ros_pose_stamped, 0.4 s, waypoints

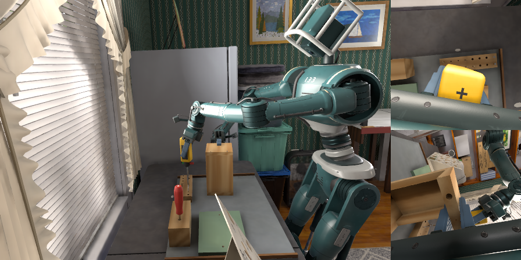R 446 -168 956, 9 100 0, 0 0 100, 15. L 602 -56 969, 35 -12 -93, -32 -95 0, 42. Base. Camera 555 1122 1351, 0 -97 -23, -100 1 -4
right_pose: {position: {x: 0.4460, y: -0.1680, z: 0.9559}, orientation: {x: 0.034, y: 0.706, z: 0.707, w: 0.033}}
right_gripper: {position: 0.0146}
left_pose: {position: {x: 0.6018, y: -0.0564, z: 0.9695}, orientation: {x: 0.970, y: -0.159, z: 0.184, w: 0.031}}
left_gripper: {position: 0.0418}
base: {forward: 0.0000, left: 0.0000, turn_left: 0.000}

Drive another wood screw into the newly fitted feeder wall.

right_pose: {position: {x: 0.4467, y: -0.1682, z: 0.9547}, orientation: {x: 0.035, y: 0.705, z: 0.708, w: 0.033}}
right_gripper: {position: 0.0000}
left_pose: {position: {x: 0.5600, y: -0.0637, z: 1.1175}, orientation: {x: 0.971, y: -0.148, z: 0.185, w: 0.029}}
left_gripper: {position: 0.0317}
base: {forward: 0.0000, left: -0.0001, turn_left: 0.000}
